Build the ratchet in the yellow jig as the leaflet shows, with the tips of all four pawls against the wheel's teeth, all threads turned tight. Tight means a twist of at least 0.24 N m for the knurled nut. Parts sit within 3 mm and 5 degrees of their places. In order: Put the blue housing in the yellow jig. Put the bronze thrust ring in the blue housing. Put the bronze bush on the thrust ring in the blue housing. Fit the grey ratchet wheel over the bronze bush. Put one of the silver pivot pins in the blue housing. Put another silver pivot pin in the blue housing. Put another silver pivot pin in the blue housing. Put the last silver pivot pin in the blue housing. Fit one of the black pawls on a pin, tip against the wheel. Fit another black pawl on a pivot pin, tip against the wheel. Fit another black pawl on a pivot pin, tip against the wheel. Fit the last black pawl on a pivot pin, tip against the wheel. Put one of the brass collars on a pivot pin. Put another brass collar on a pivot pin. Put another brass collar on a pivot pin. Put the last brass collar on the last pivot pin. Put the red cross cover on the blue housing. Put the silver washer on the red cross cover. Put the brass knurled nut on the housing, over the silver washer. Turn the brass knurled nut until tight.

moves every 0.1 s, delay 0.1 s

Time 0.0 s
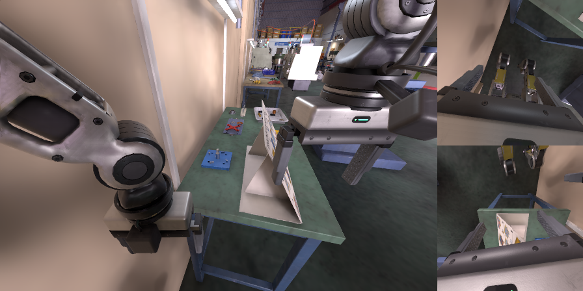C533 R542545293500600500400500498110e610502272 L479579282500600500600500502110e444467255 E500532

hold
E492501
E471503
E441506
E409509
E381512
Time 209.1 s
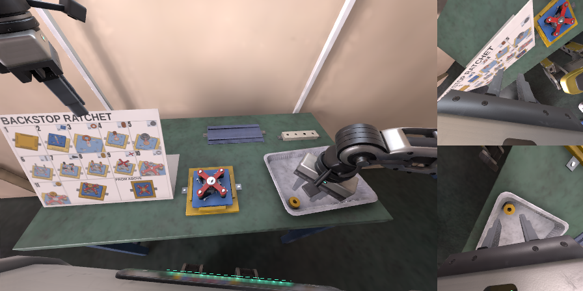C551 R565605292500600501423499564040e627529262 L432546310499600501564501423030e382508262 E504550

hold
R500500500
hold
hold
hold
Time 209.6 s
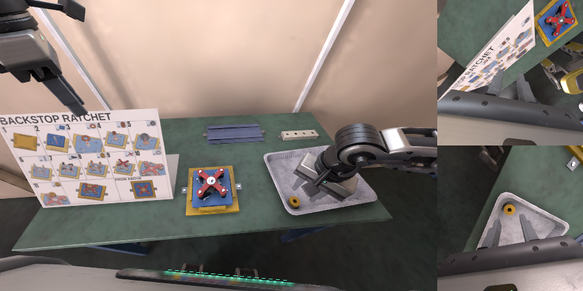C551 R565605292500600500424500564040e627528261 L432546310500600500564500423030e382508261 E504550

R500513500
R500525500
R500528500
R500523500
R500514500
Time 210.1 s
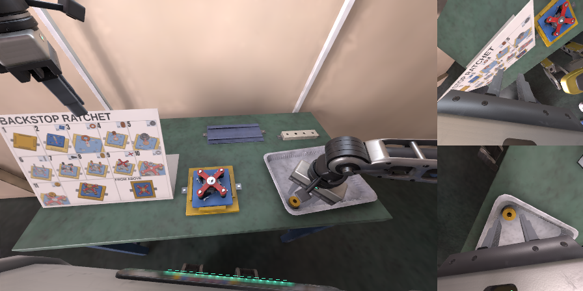C551 R565615292500600500423500564040e626532263 L432546310500600500564500423030e382508261 E504550

hold
R500500500
hold
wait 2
R501501500500497500500
R501503501500494500500
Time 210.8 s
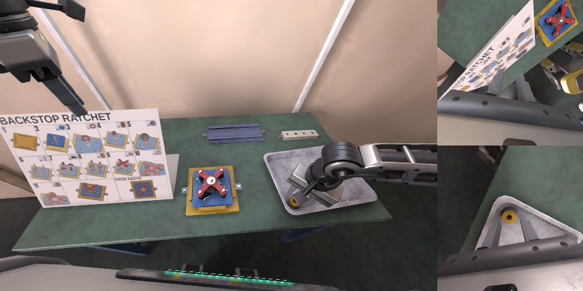C551 R565617292500600500423500564040e625533264 L432546310500600500564500423030e382508261 E504550

R501504502500493500500
R501504502500493500500
R502504501500493500500
R502505501500493500500
R501509501499495500500
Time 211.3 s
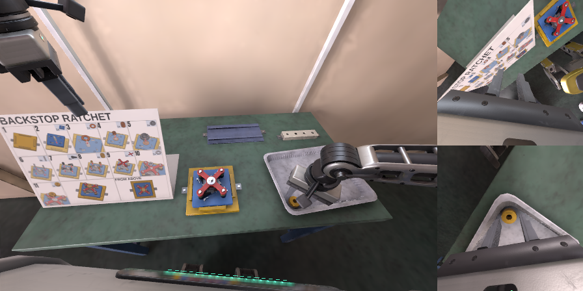C551 R566619293500600500415500553040e625534264 L432546310500600500564500423030e382508261 E504550

R500512500
R500508500500499500500
hold
R500500500
R500500500500500500460
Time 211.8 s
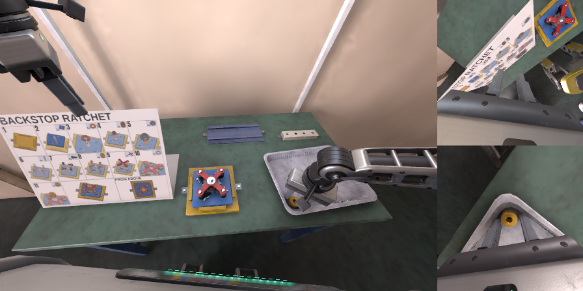C551 R566623293500600500413500550040e624535265 L432546310500600500564500423030e382508261 E504550

hold
hold
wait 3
R500487500500499500500
R499473500500497500500e503485496
R491464502500491500500e501483501
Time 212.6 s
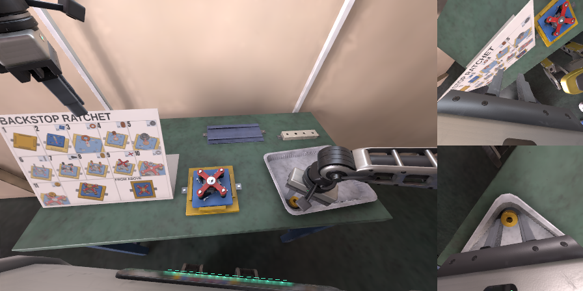C551 R566621293500600499413500550033e625534265 L432546310500600500564500423030e382508261 E504550

R483463503500485500500e495485510
R472469505500483500500
R462478507500482500500
R456487508500482500500
R454492509500482500500
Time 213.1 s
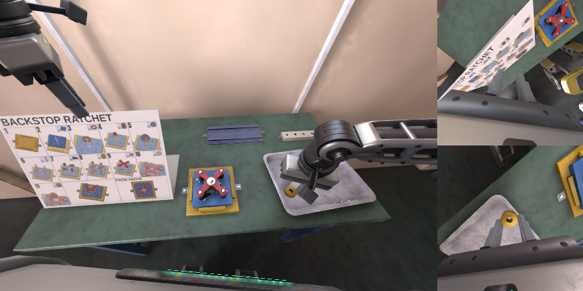C551 R554605295500600500403500525033e619528273 L432547310499600500564501423030e382508261 E504550

R454497508500482500500e459496539
R453499508500482500500
R453499508500482501500
R453500508500482501500
R454500508500482500500
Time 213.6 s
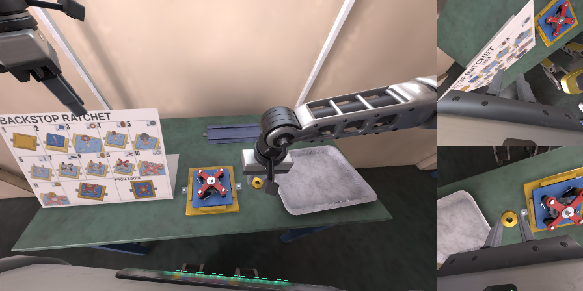C551 R529602299501600500400500491033e597526293 L432546310500600500564500423030e382508261 E504550

R453500508500482500500
R453500509500482501500
R456500508500483501500
R464502506500486500500
R474503505500490500500
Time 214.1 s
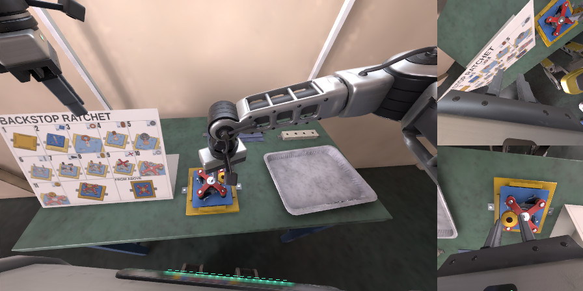C551 R503602303501600499409500458033e573528302 L432546310499600500564501423030e382508261 E504550

R487502503500495501500
hold
R500500500
hold
hold
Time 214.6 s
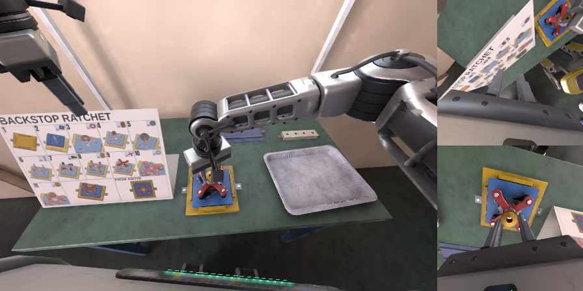C551 R496603304500600499413500450033e566530303 L432546310500600500564500423030e382508261 E504550

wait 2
R500501500
R500502500501500499500
R500504500
R500505500
R500505500
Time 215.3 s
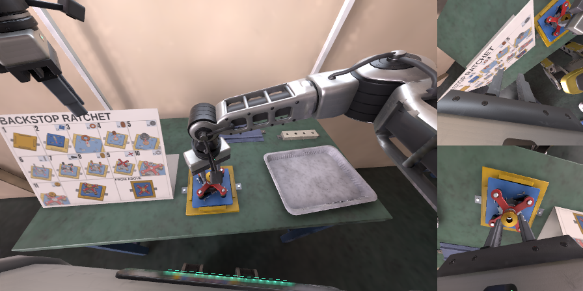C551 R496604304501600500413501450033e565530303 L432546310500600500564500423030e382508261 E504550

R500504500
R500503500
hold
hold
R500501500500500500510
R500501500500500500509
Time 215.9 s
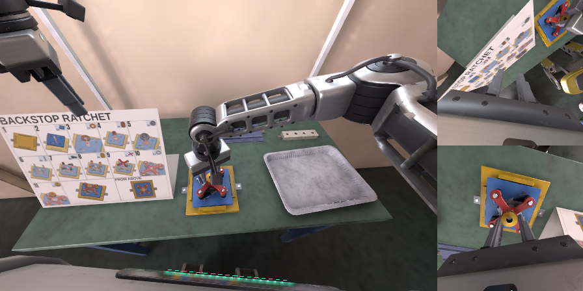C551 R496606304501600500413501450033e565531303 L432546310500600500564500423030e382508261 E504550

R500501500
hold
R501501498
R502503496500500501500
R502503495
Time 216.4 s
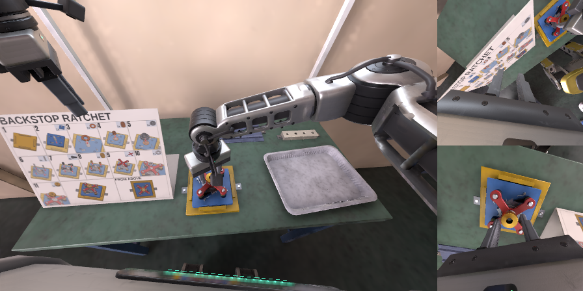C551 R496606304501600500413501450042e565531303 L432546310500600500564500423030e382508261 E504550

hold
hold
hold
R500500500500500500460
R500500500500500500460
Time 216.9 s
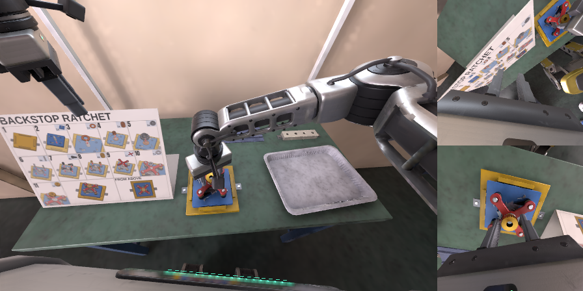C551 R497607303500600500413500450038e566532303 L432546310500600500564500423030e382508261 E504550

R499500500500499501490
R499500500500499500490
R499500500500500500490
hold
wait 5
R499500500500522500500e501499500
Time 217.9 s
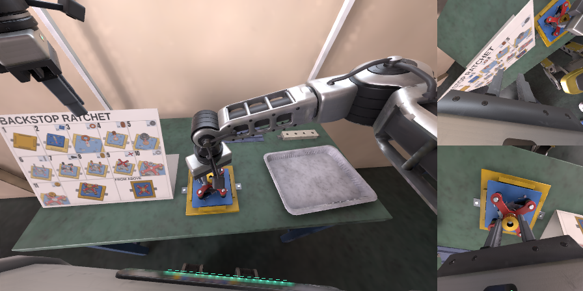C551 R497607303500600500414500450033e566532303 L432546310500600500564500423030e382508261 E504550

R499500500500543500500
R499500500500550500500
R499500500500551500500
R500500500500552500500
R500500500500552500500
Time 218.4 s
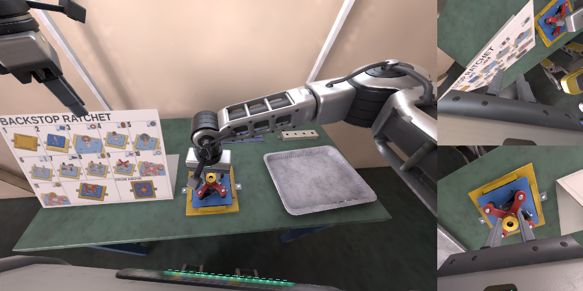C551 R497607303500600500401500517033e566533303 L432546310500600500564500423030e382508261 E504550

R500500500500551500500e500501500
R500500500500551500500
R500500500500551500500
R500500500500551500500
R500500500500552500500
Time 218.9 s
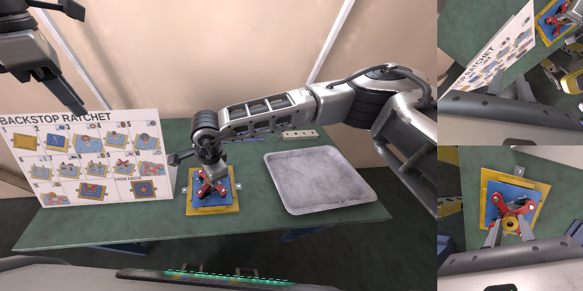C551 R497607303500600500458500591033e567534303 L432546310500600500564500423030e382508261 E504550

R500500500500552500500
R500500500500551499500
R500500499500551499500
R500500499500551500500
R500500499500551500500e500501500
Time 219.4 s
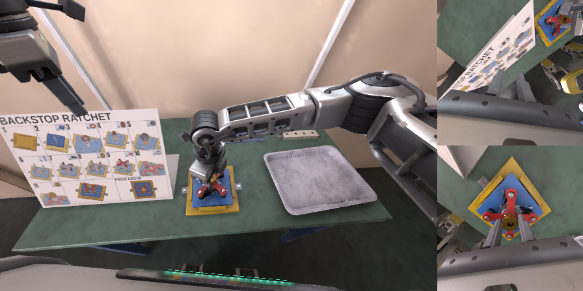C551 R497607303501600500551500586033e567537303 L432546310500600500564500423030e382508261 E504550

R500499499500552500500
R500499499500552500500
R500499499500551500500
R500499499500551500500
R500499499500551500500
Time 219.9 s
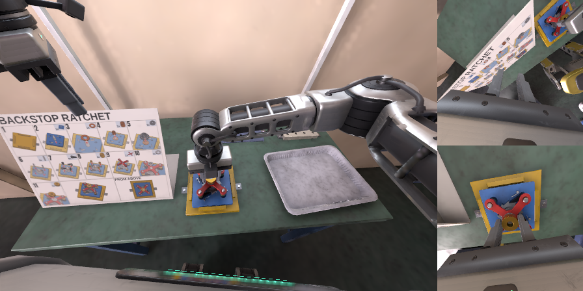C551 R497607303500600500600500507033e568538302 L432546310500600500564500423030e382508261 E504550

R499499499500551500500
R499499499500551500500
R499499499500548500500
R499499499500530500500
hold
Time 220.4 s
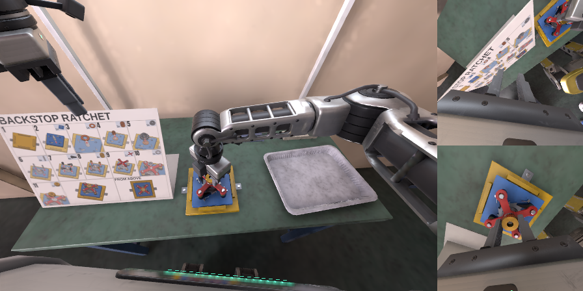C551 R497607303500600500564500423033e568542302 L432546310500600500564500423030e382508261 E504550

hold
R499499499500500500500
hold
hold
R499499499499499500510
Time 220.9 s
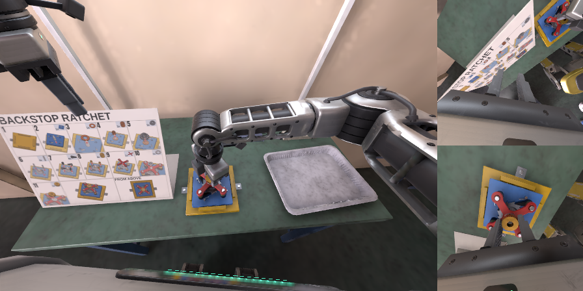C551 R497607303500600500556500417033e569542302 L432546310500600500564500423030e382508261 E504550

R499499499499499500509
R499499500500500500500
hold
R501500500500496500500
R501500500500477500500
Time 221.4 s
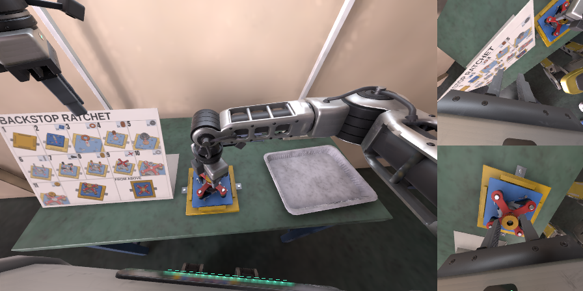C551 R497607303500600500556500417042e568542302 L432546310500600500564500423030e382508261 E504550

R500500500500457500500
R500500500500449500500
R500500500500447500500
R500500500500446500500
R500500500500447500500
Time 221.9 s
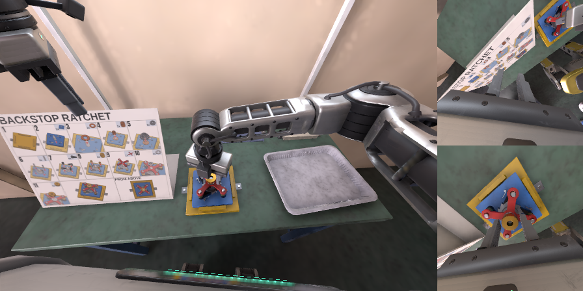C551 R497607303500600499597500476042e568540302 L432546310500600500564500423030e382508261 E504550

R500500500500447500500e499492501
R500500500500446500500
R500500500500446500500
R500500500500447500500
R500500500500447500500
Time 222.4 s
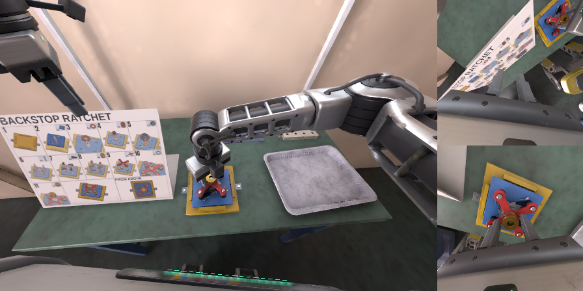C551 R497607303501600500572499570042e567537303 L432546310500600500564501423030e382508261 E504550

R500500500500447500500
R500500500499447500500
R500500500499446500500
R500500501500446500500
R500500500500447500500
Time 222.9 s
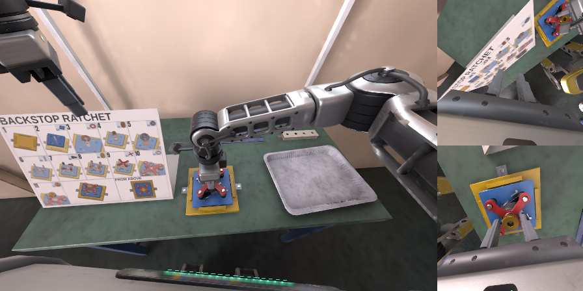C551 R497607303501600500480500598042e567535303 L432546310500600500564500423030e382508261 E504550

R500500500500447500500
R500500500500446501500
R500500500500446500500
R500500500500447500500
R500500500500447500500
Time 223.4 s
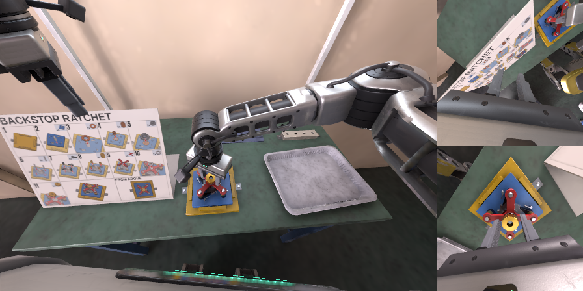C551 R497607303500600501406500535042e566533303 L432546310500600500564500423030e382508261 E504550

R500500500500447500500
R500500500500447500500e498493501
R500500500500446500500
R500499500500446500500
R500499500500450500500
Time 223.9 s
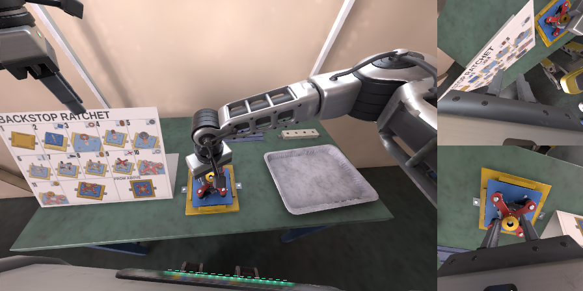C551 R497606303499600500420500440042e566529303 L432545310500600500564500423030e382507261 E504550

R500500500500469500500
hold
hold
R500500500500500500460
R500500500500500500460
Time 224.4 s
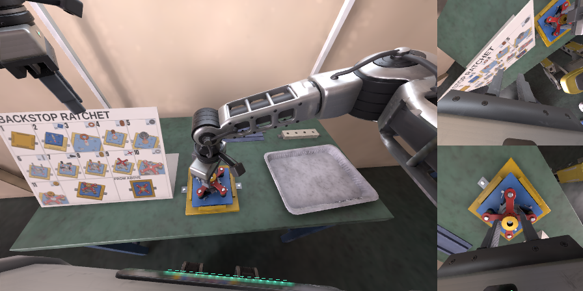C551 R497606303499600500457500410042e566529303 L432545310500600500564500423030e382507261 E504550

R500500500500500500462
hold
R499500500500504500500
R499500500500523500500
R500500500500542500500
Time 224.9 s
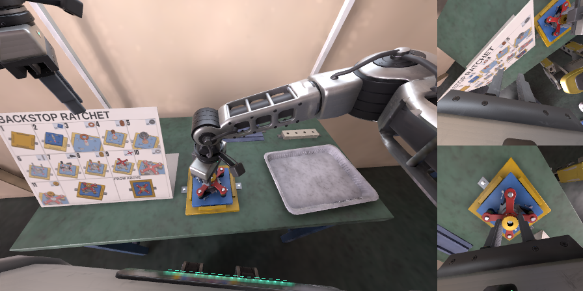C551 R497606303499600500455500411033e566529303 L432545310500600500564500423030e382507261 E504550

R500500500500551500500
R500500500500554500500
R500500500500554500500
R500500500500554500500
R500500500500554500500
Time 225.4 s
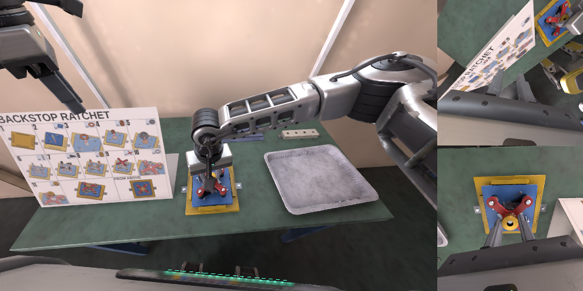C551 R497606303500600501402500481033e566530303 L432545310500600500564500423030e382507261 E504550

R500500500500554500500
R500500500500553500500
R500500500500553500500
R500500500500554500500
R500500500500554500500
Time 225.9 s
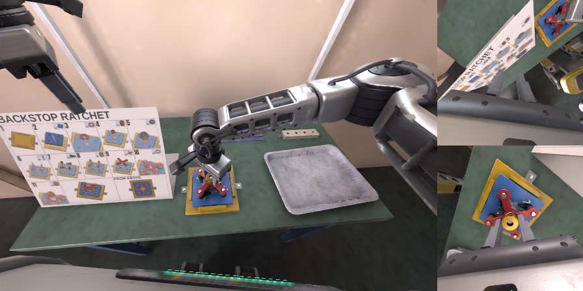C551 R497606303500600501431500573033e567532303 L432545310500600500564500423030e382507261 E504550

R500500500500554500500e499499500
R500500500500554500500
R500500500500554500500
R500500500500554500500
R500500500500553500500
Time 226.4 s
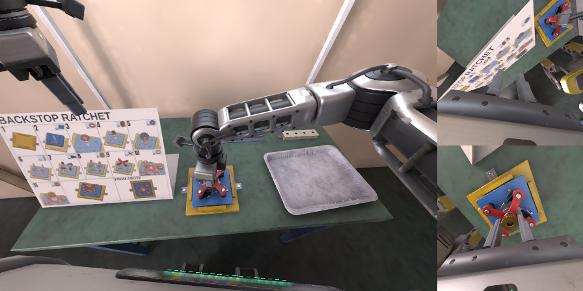C551 R497607303501600500526500597033e567534303 L432545310500600500564501423030e382508261 E504550

R500499500500553500500
R500499500500554500500
R500499499500554500500
R499499499500554500500
R499499500500554500500
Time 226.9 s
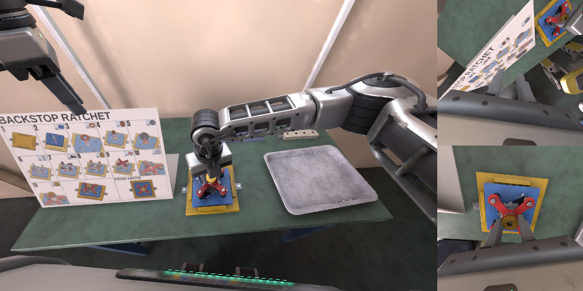C551 R497607303500600500595500530033e567537303 L432545310500600500564500423030e382508261 E504550

R499499500500554500500
R500499500500553500500
R500499500500553500500
R500499500500550500500
R499499500500532500500
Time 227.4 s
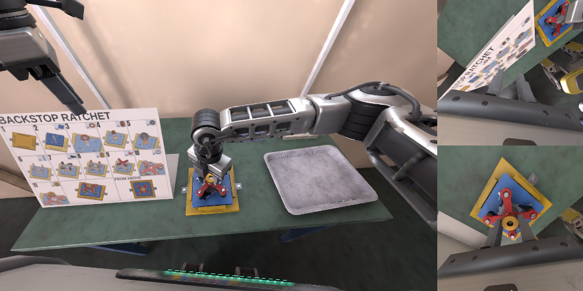C551 R497607303500600499576500435033e568541302 L432545310500600500564500423030e382508261 E504550

hold
hold
R500499499500500500500
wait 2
R500499500500500500510
R499499500500500500509
